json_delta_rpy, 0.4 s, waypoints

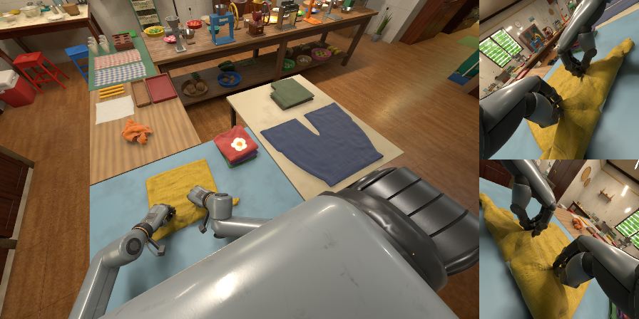R 399 23 61, 16 8 -98, 87 45 18, 0, tips 16 49 119, 25 60 125, 6 52 122, -13 52 121. L 394 146 62, 14 -11 -98, -82 55 -18, 0, tips 17 -48 120, 25 -61 126, 6 -50 122, -13 -50 121. Base. Camera 112 -32 748, 49 -25 -83, -46 -89 0

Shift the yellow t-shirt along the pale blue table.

{"right": {"position": {"x": -6.3, "y": 0.4, "z": 6.0}, "rotation": {"roll": 0.9, "pitch": -1.6, "yaw": 0.0}, "thumb": {"thumb_x": 4.1, "thumb_y": 18.8, "thumb_z": -10.1}, "index": {"index_x": -2.0, "index_y": -22.0, "index_z": -9.2}, "middle": {"middle_x": 0.0, "middle_y": -3.7, "middle_z": -2.0}, "ring": {"ring_x": -0.1, "ring_y": -0.1, "ring_z": 0.0}}, "left": {"position": {"x": -6.3, "y": 0.0, "z": 6.0}, "rotation": {"roll": -0.7, "pitch": -1.3, "yaw": 0.0}, "thumb": {"thumb_x": 4.0, "thumb_y": -20.7, "thumb_z": -11.2}, "index": {"index_x": -2.0, "index_y": 23.0, "index_z": -10.0}, "middle": {"middle_x": 0.0, "middle_y": 3.3, "middle_z": -2.1}, "ring": {"ring_x": -0.1, "ring_y": 0.1, "ring_z": 0.0}}, "base": {"forward": -0.2, "left": 0.0, "turn_left": 0.0}}
